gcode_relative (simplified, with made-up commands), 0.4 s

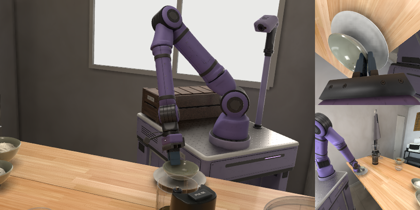R 356 -444 961, 46 -6 -88, -88 11 -47, 7. Camera 1406 -1115 1513, -85 47 -25, 47 88 6

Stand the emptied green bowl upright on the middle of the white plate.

G91 G1 X-0.2 Y0.7 Z-8.1 A0.0 B0.0 C0.0 S0.0
